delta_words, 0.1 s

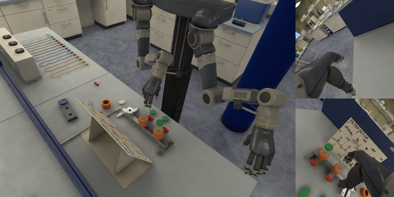R 56 681 707, -1 100 0, -54 0 -84, 63, tips 15 8 124, 24 86 125, 6 86 125, -10 40 66, -22 39 60. L 402 612 349, 1 100 0, 27 0 96, 96, tips 15 12 123, 21 -106 124, 4 -106 125, -13 -107 122, -28 -104 102. Base. Camera 895, 3 68 73, 100 -4 0

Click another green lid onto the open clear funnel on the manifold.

R right 9 down 2 away 5 ccw 9t500500500i500500500m500500500r500500500l500500499 L right 0 B500500500
